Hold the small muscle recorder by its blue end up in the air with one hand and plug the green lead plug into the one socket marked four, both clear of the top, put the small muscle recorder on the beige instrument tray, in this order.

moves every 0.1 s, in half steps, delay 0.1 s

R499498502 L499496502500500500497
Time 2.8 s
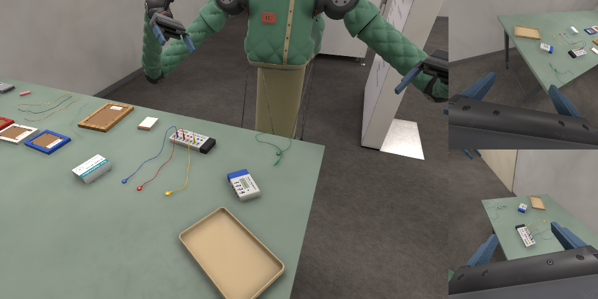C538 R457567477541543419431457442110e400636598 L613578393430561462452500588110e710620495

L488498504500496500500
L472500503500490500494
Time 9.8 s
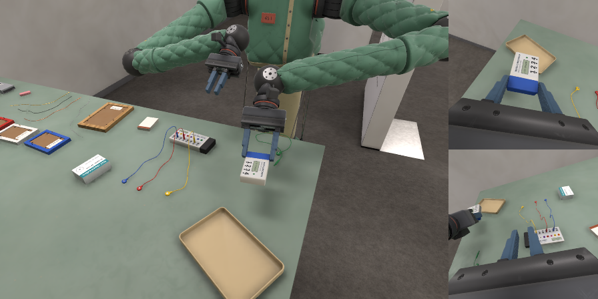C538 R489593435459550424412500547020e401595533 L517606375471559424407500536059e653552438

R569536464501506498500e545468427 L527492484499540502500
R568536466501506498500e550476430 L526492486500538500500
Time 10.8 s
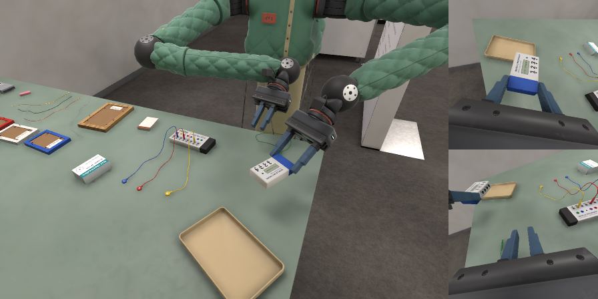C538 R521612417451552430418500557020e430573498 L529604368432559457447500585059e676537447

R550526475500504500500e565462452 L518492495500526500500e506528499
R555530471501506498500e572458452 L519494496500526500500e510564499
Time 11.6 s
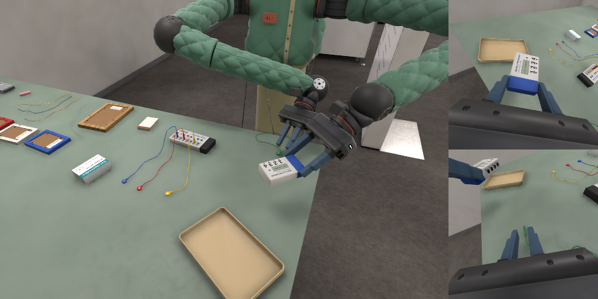C538 R538622408447553433421500562020e452555484 L534603366424558473466500594059e681546449

R499498502
hold
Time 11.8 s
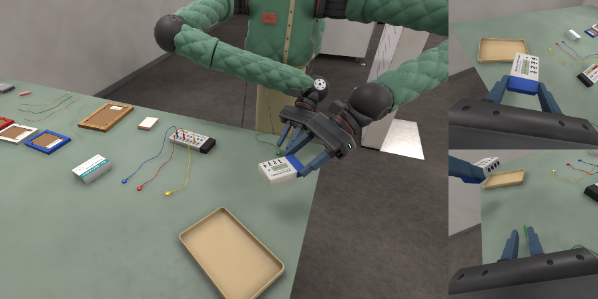C538 R538622408447553433421500562020e452555484 L534603366424558473466500594059e681546449

hold
hold
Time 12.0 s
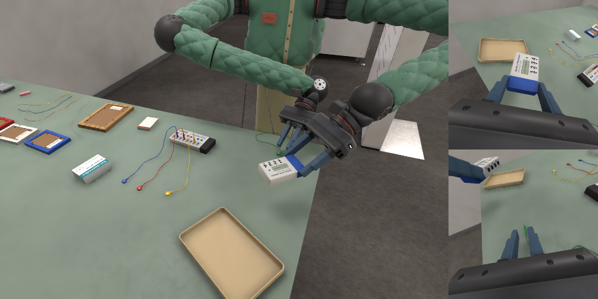C538 R538622408448553433421500562020e452555484 L535603366424558473466500594059e681546449

hold
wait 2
R495496504 L494494506
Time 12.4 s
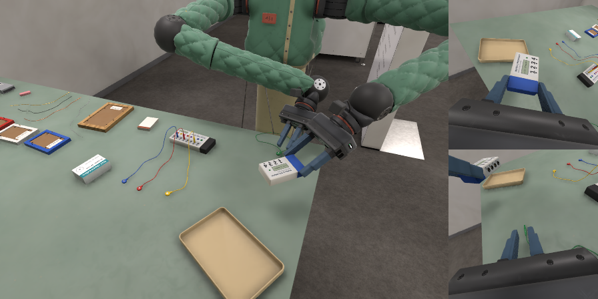C538 R538622408448553433421500562020e452555484 L534603366424558473466500594059e681546449

hold
R495496504 L494494506
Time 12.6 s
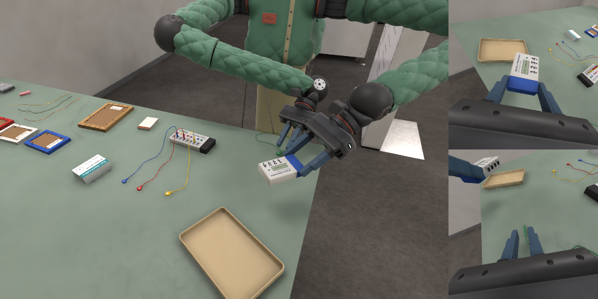C538 R537622408448553433421500562020e452555484 L534603366424558473466500594059e681546449

hold
hold
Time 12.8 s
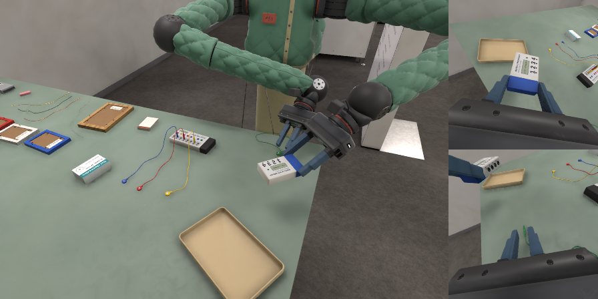C538 R537622408448553433421500562020e452555484 L534603366424558473466500594059e681546449

R499498502
R494508494e513494494
R488518485e517476492
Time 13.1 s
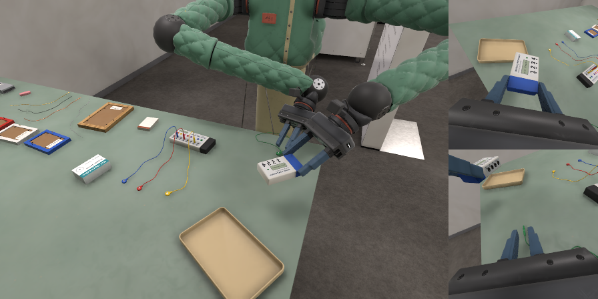C538 R537623408448553433421500562020e452554484 L534603366424558473466500594059e681546449

R483528479e523470491
R481534478e523478491 L499496504
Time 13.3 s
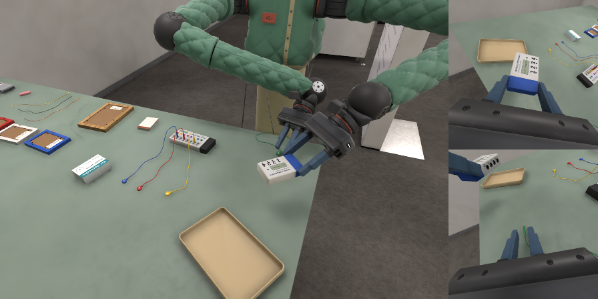C538 R535625406447553433421500562020e454550483 L534603366424558473466500594059e681546449

R485528483e523494491
R491518492
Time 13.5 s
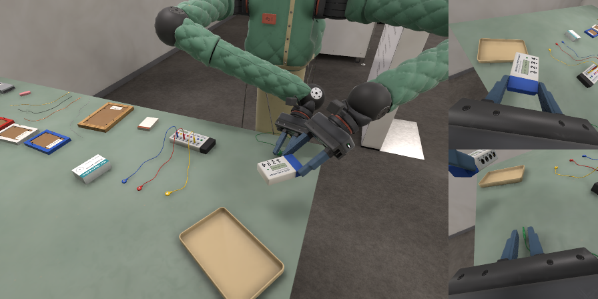C538 R534629403447553433421500562020e455548483 L534603366424558473466500594059e681546449

R496510499
hold
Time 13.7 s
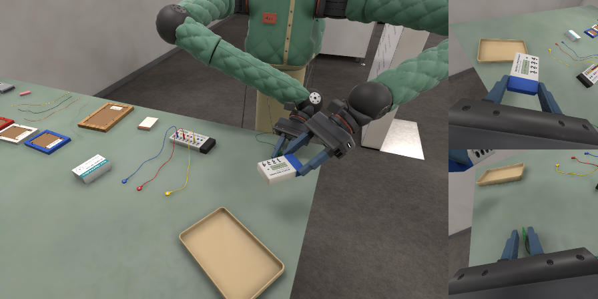C538 R533631402447553433421500562020e455548483 L534603367424558473466500594059e681546449

R499498502500502500480
hold
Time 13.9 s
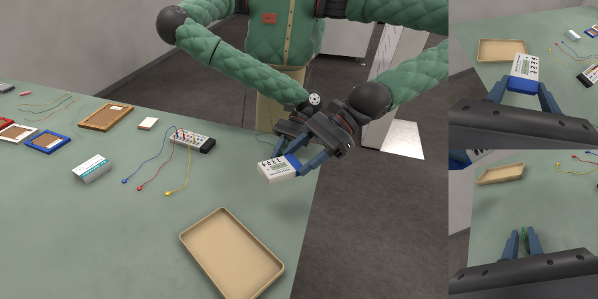C538 R533631402447553433421500562020e456549483 L534602367424558473466500594059e681546449

hold
hold
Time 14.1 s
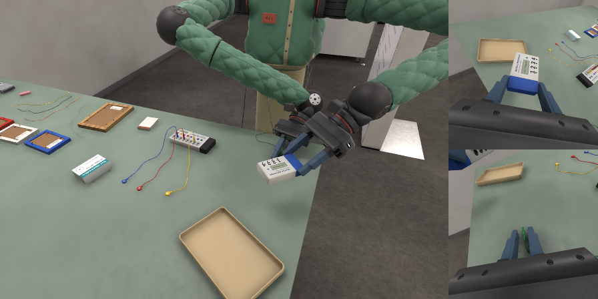C538 R533631402447553434422500562006e456549482 L534603367424558473466500594059e681546449

hold
hold
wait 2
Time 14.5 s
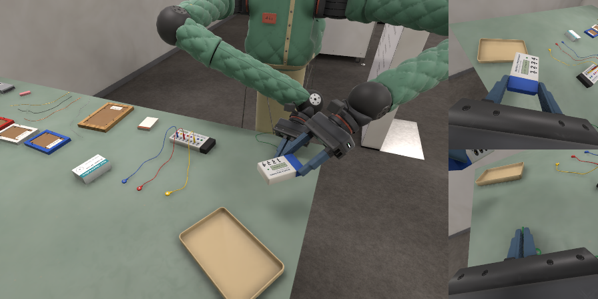C538 R533631402447552433422500562005e456549482 L534603367424558473466500594059e681546449

R494478498500494500500
R487458494500488500500
R480434487501480498500
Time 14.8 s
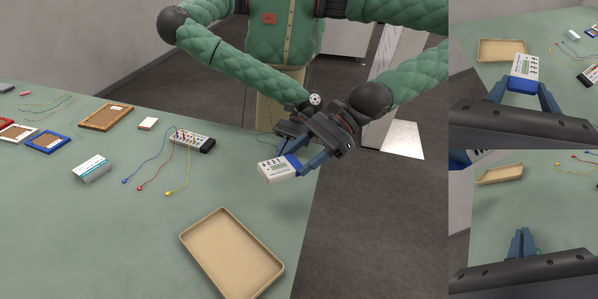C538 R532629402449552432420500560005e453546484 L534603366424558473466500594059e681546449

R478428483501472498500e452448526
R470432476500466500500e443450532
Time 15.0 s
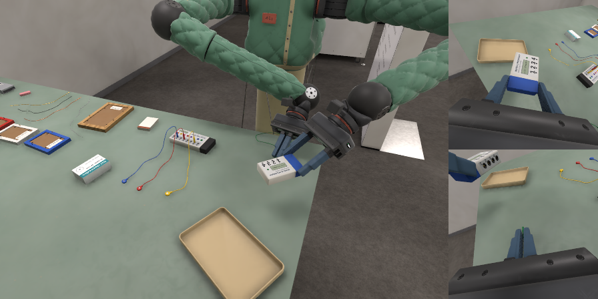C538 R530620399456553427414500551005e448540487 L534603367424558473466500594059e681546449

R469452475500462500500e438466536
R470468473500460500500e441482535
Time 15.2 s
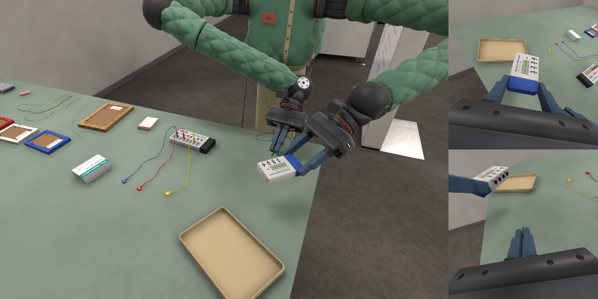C538 R527616397464553423410500543005e441535491 L534602367424558473466500594059e681546449

R470472473500460500500e443484536 L499498502500502500500
R470472476500460500500e440486540
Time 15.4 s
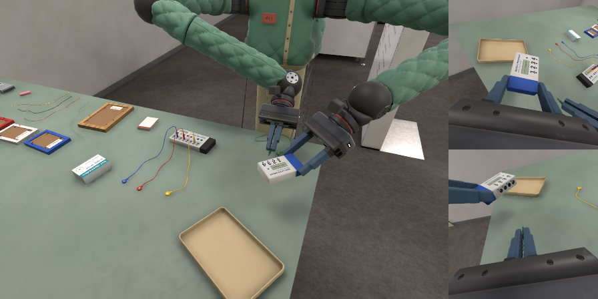C538 R524613394475553419404499529005e435532495 L534603367424558473466500594059e681546449

R468470476498460499500e442488541
R467472478498460499500e448488540
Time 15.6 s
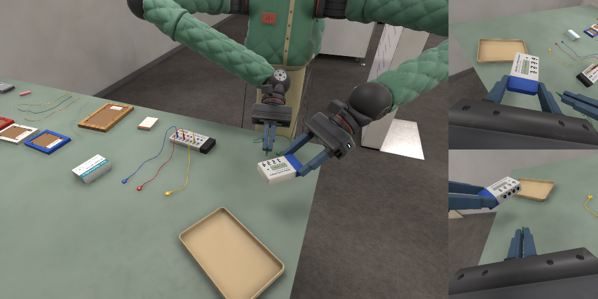C538 R521611391486553416401499516005e428530499 L534603366423558473467500594059e681547449

R468472476500458500500
R469472477500460500500
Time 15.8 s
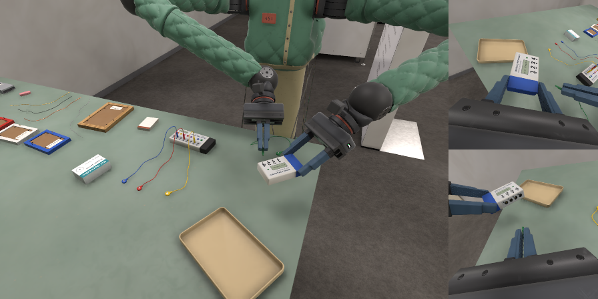C538 R518608389499553415400499501005e423527504 L534603366423558473467500594059e681547449

R469474477501460498500
R474476474501464498500
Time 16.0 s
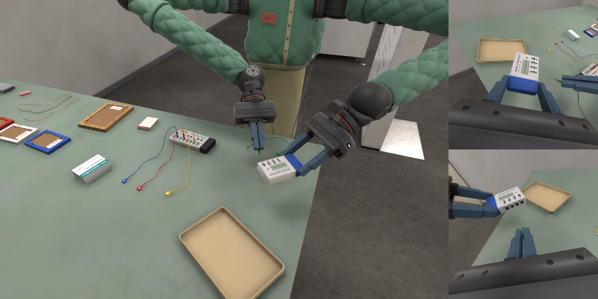C538 R515606386511553416401499487005e418526508 L534603367423558473467500594059e681547449

R476476467500466500500
R490484467500478500500e507502493
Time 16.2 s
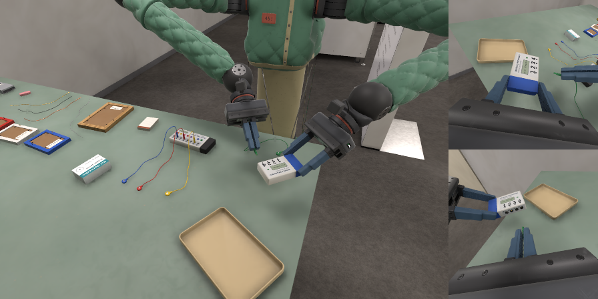C538 R513603383522553418403500474005e417523510 L534603366423558473467500594059e681547449

R498488470500488500500
R504496479
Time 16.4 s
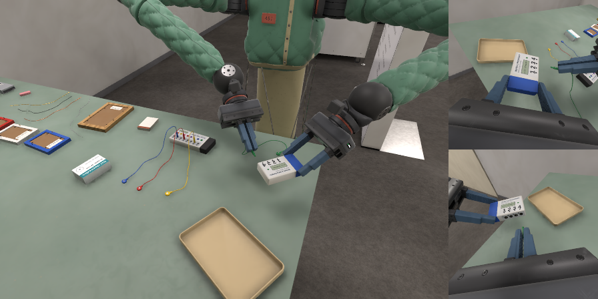C538 R512602379528553420406500467005e417523509 L534603366423558473467500594059e681547449

R502496489
R501498498
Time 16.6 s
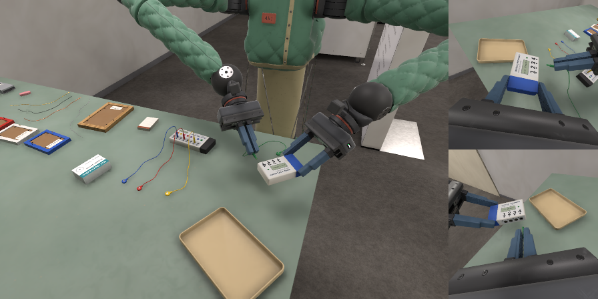C538 R512602377528553420406499466005e418523509 L534603366423558473467500594059e681547449

hold
L498494503
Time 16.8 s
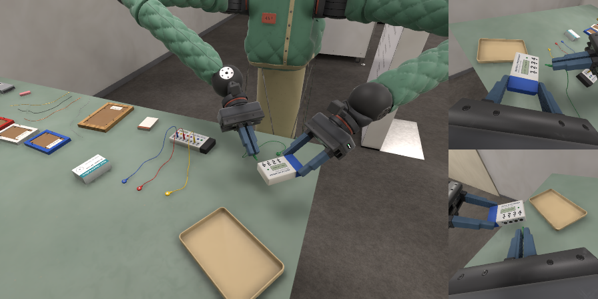C538 R512602377528553420406499466005e418523509 L534603366423558473467500594059e681547449

hold
hold
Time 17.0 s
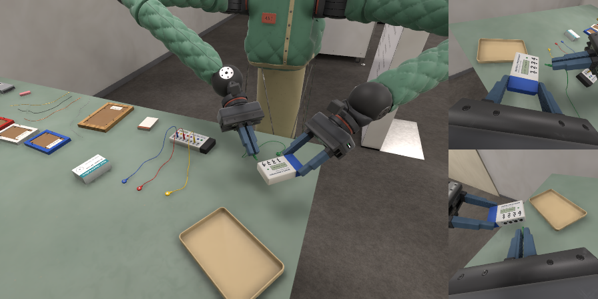C538 R512602377528553420406499466005e419523509 L534602366423558473467500594059e681547449

hold
hold
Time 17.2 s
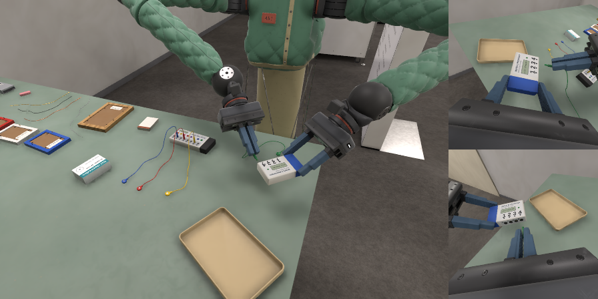C538 R512602377528553420406499466005e419523508 L534603366423558473467500594059e681547449

hold
hold
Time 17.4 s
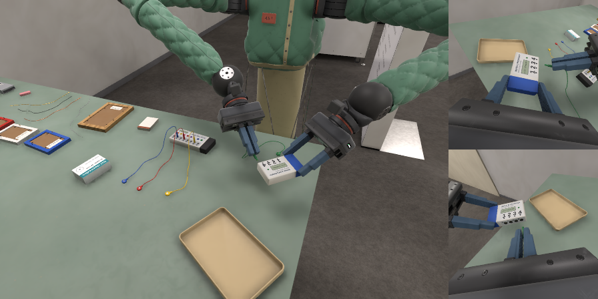C538 R512602377528553420406499466005e419523508 L534603366423558473467500594059e681547449

hold
R504496491497500498500
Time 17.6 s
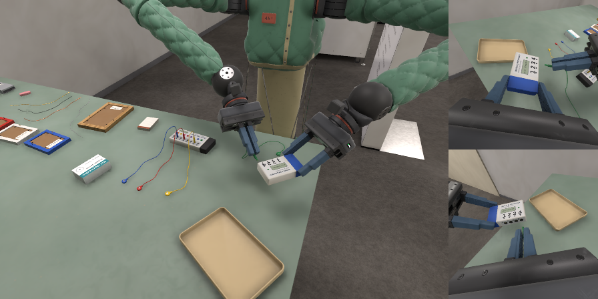C538 R512602377528553420406499466005e419523508 L534603366423558473467500594059e681547449

R509494479498500496500 L499496504
R509496479498502496500
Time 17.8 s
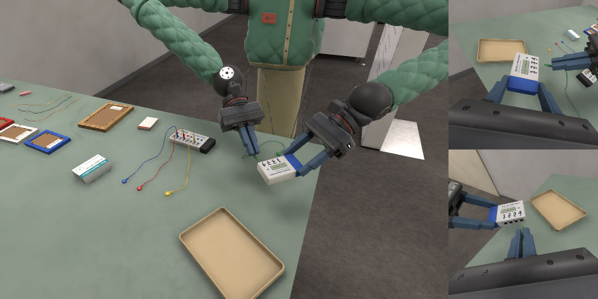C538 R513602374529552420406500466005e420525507 L534602367423558473467500594059e681547449

R506496487
R502498494
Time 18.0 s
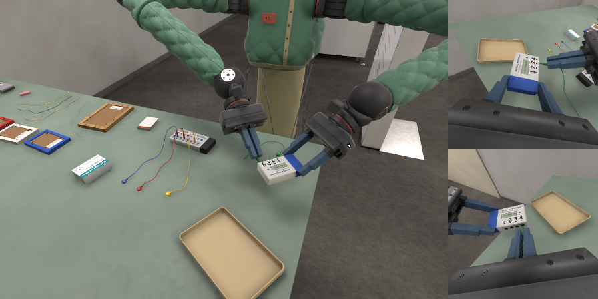C538 R514602373529552419406501467005e420526506 L534603366423558473467500594059e681547449

R502494494
R503496492
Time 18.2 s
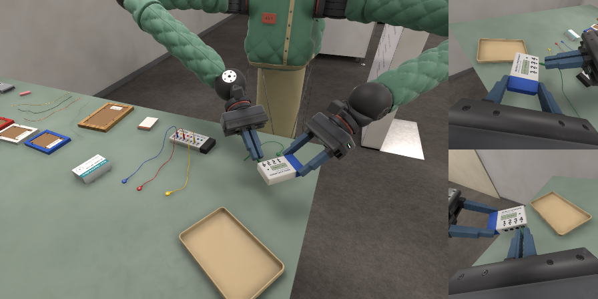C538 R514602372529552419406501467005e421526506 L534603366423558473467500594059e681547449

R504496491
R503496488e526502479
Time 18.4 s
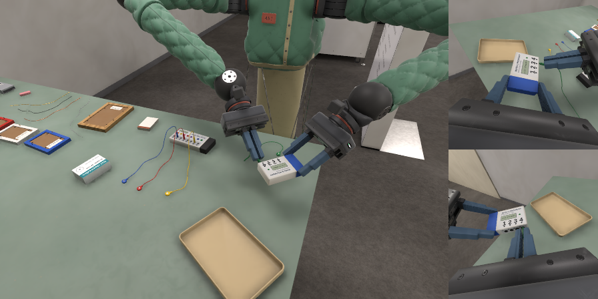C538 R515602371529552419406501467005e422526505 L534603366424558472466500594059e681546449

R504496486
R505496484
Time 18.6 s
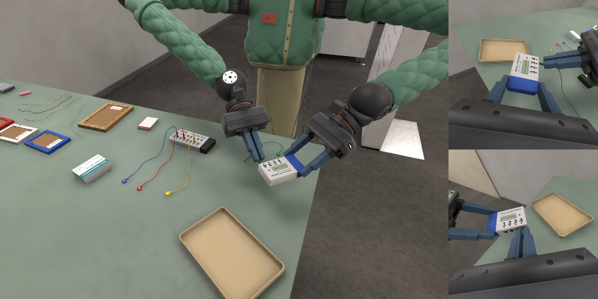C538 R515602370529552420406501467005e423525504 L534603365424558471464500593059e681545449

R504496486
R502496489
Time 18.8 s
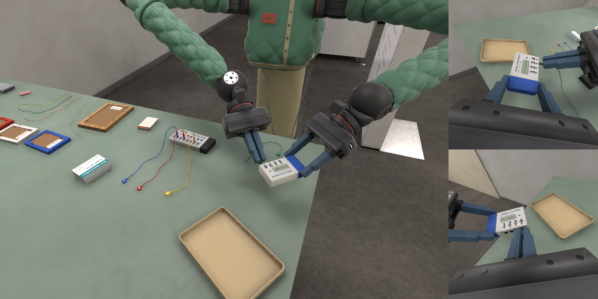C538 R515602369529552420406501467005e424524504 L535603365424558470464501593059e681545449

hold
hold
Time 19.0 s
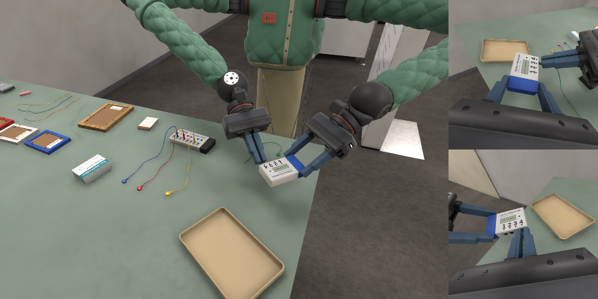C538 R515602368529552420406501467005e424524504 L534602365424558471464500593059e681545449

hold
hold
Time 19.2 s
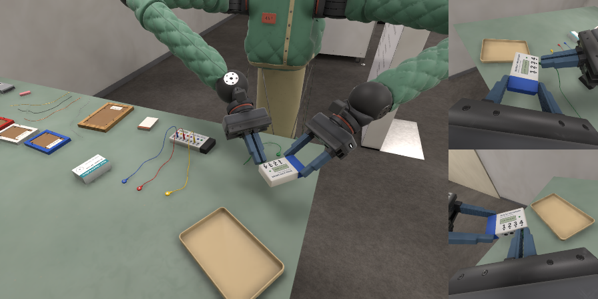C538 R515602368529552420406501467005e424524504 L534602365424558471464500593059e681545449

hold
R501496503
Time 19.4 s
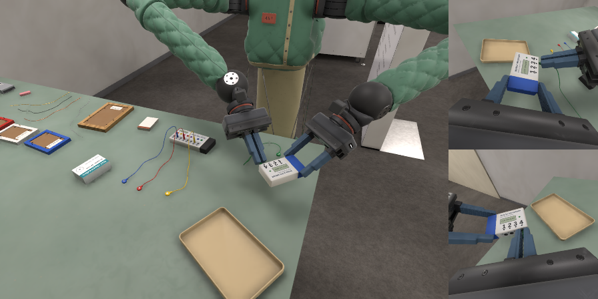C538 R515602368529552420406501467005e424524504 L534602365424558471464500593059e681545449

R498496511
R496498514
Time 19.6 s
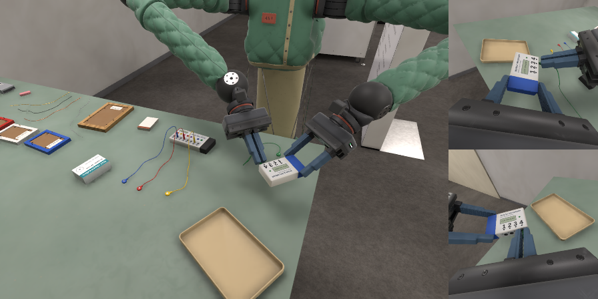C538 R515602369528552419406501467005e423525504 L534602366424558471465500594059e681546449

R496498514
R496496509
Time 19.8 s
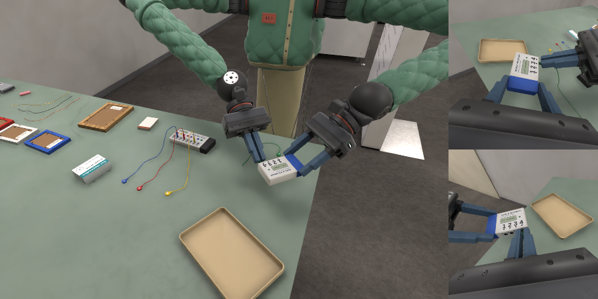C538 R515602370528551419406501467005e422526505 L534602367423558473467500594059e681547449

hold
hold
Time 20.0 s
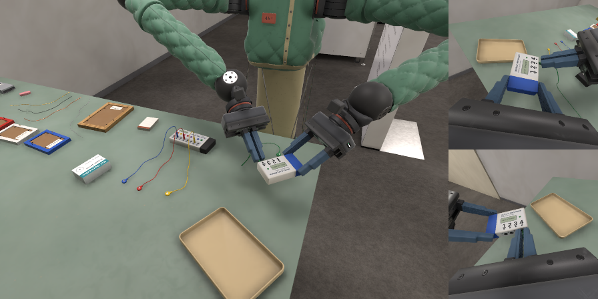C538 R515602370529551419406501467005e422526505 L534602367423558474468500595059e681547449

hold
hold
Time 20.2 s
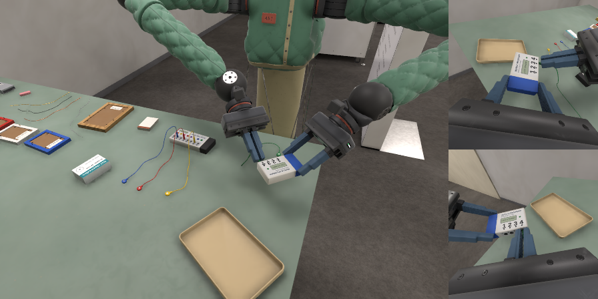C538 R515602370529551419406501467005e422526505 L534602367423558474468500595059e681547449

hold
hold
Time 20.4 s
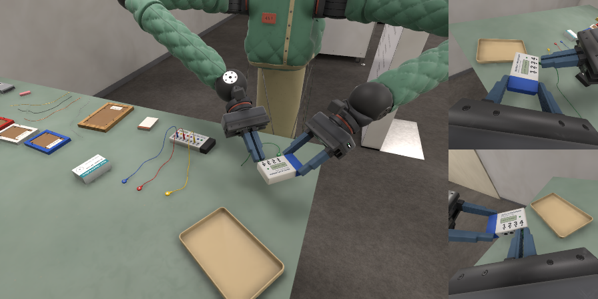C538 R515602370529551419406501467005e422526505 L534602367423558474468500595059e681547449

hold
hold
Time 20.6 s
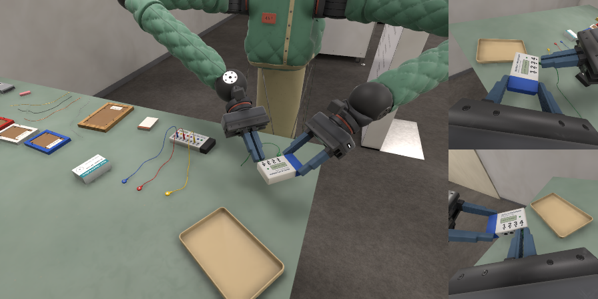C538 R515602370529551419406501467005e422526505 L534602367423558474468500595059e681547449

L499496502
hold
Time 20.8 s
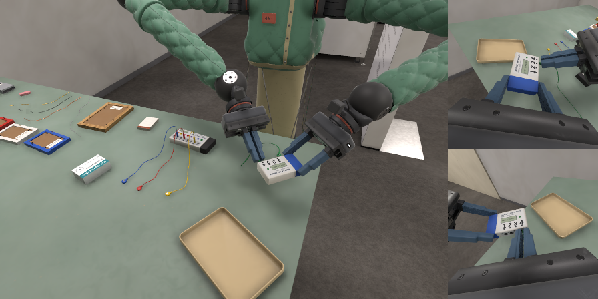C538 R515602370529551419406501467005e422526505 L534602367423558474468500595059e681547449

hold
hold
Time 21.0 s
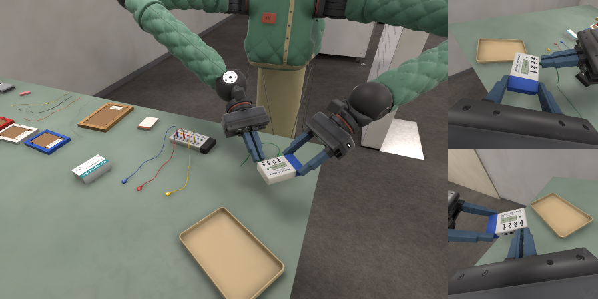C538 R515602370529551419406501467005e422526505 L534602367423558474468500595059e681547449

hold
hold
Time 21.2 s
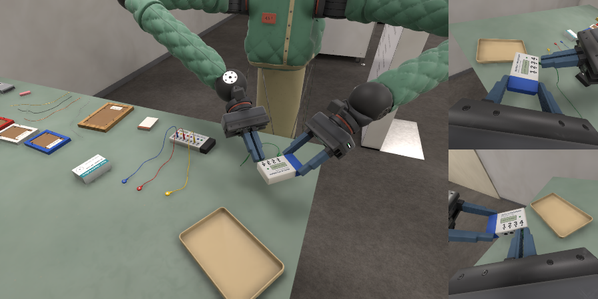C538 R515602370529551419406501467005e422526505 L534602367423558474468500595059e681547449

hold
R499496504500498500512
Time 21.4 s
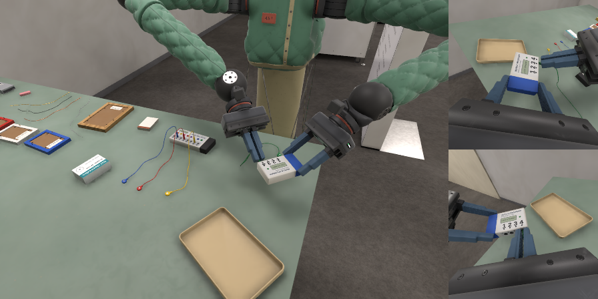C538 R515602370529551419406501467005e422526505 L534602367423558474468500595059e681547449

hold
R499496504500500500500
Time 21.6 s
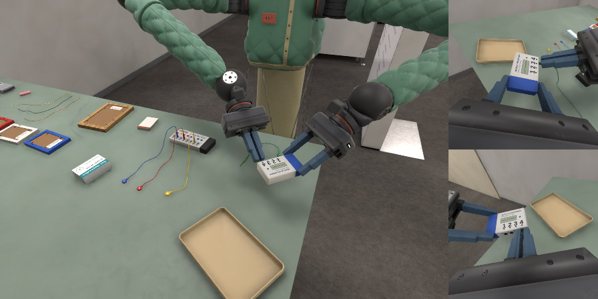C538 R515602370529552419406501466012e422526505 L534602367423558474468500595059e681547449

hold
R498498503
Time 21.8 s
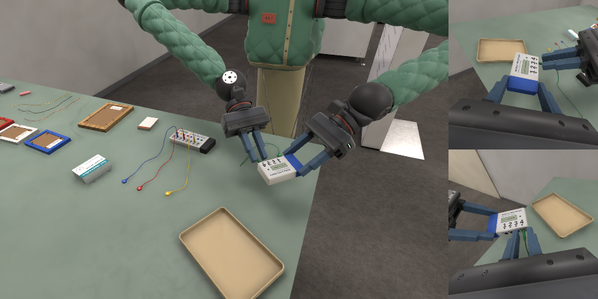C538 R515602371529552419406501467017e422526505 L534603366423558473467500594059e681547449

R495498516e505502496
R490496534e490502508
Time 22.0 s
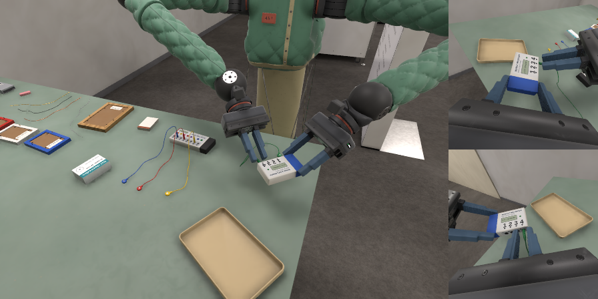C538 R515602371529552419406501467017e421526506 L534603367423558473467500594059e681547449

R482488560e469504525 L492496495500498500500
R476480580e454498541 L477496480500494500500
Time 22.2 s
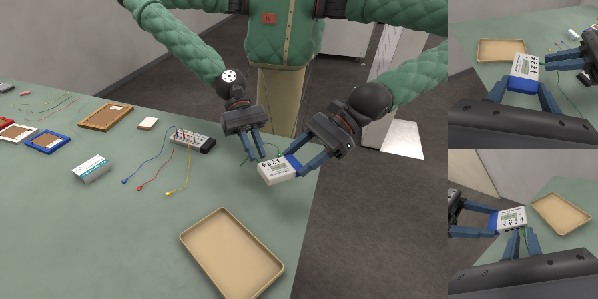C538 R513601377529552419406501467017e417525509 L533603366423558473467500594059e681547448

R473474592e452492548 L459502461497490501500
R477468593e455486550 L441506440497486501500
